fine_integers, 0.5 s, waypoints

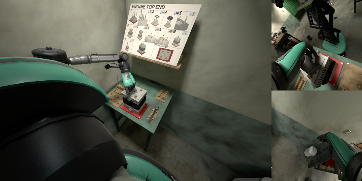R 378 -440 493, 0 0 -100, 100 0 0, 96, tips 15 -12 123, 21 106 124, 4 106 125, -13 107 122, -28 104 102. L 338 394 188, 1 -1 -100, 46 89 -1, 2, tips 18 -34 106, 18 -58 108, 7 -44 64, -10 -41 57, -22 -41 52. Base. Head 43 45. Camera 64 55 640, 51 48 -71, 68 -73 -1
37798,-43988,49279,22211,22217,-2,9600,1493,-1205,12306,2112,10565,12424,394,10632,12532,-1255,10668,12163,-2815,10435,10223,33842,39444,18767,7481,30385,-164,178,1778,-3429,10566,1820,-5813,10847,659,-4401,6391,-990,-4139,5737,-2164,-4083,5210,0,0,0,7509,7844

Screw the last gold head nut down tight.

37849,-44023,49344,22215,22219,7,9600,1492,-1200,12307,2112,10562,12425,393,10631,12533,-1256,10666,12164,-2816,10434,10224,33842,39444,18767,15792,27044,-147,0,1798,-3810,10331,1932,-5111,10476,658,-4436,6304,-989,-4245,5618,-2119,-4065,5216,-27,-28,-2,7510,7841
